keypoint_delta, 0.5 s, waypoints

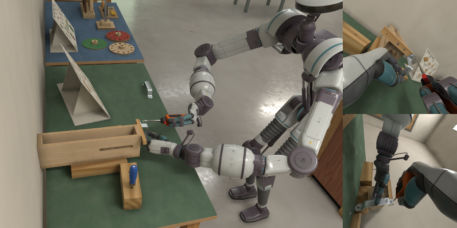R 114 923 1173, -93 13 -34, 23 -51 -83, 35, tips 8 30 151, 31 81 154, 7 89 154. L 18 991 1144, -44 23 87, 89 0 46, 2, tips 22 -51 152, 29 -72 154, 6 -74 154. Base. Camera 1888, 8 60 80, 99 -13 0

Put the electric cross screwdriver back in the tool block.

R497501501503494488496509513t506537488i498477491m499485495 L500498500496504497504504502t504481493i500515494m500508497 B500499500
